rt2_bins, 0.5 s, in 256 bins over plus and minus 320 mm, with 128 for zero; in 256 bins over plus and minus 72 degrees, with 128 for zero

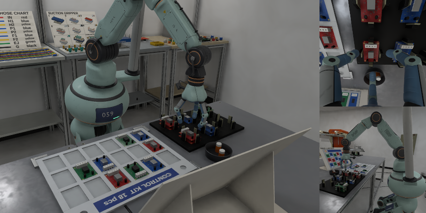R 460 154 79, 1 0 -100, 44 90 0, 73, tips 0 -45 147, 38 22 146, -39 22 147. Base. Camera 1119 -483 528, -74 54 -40, 57 82 5

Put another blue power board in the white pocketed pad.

0 120 165 127 128 128 127 124 128 128 128 128 128 128 128 128 128 128 128 128
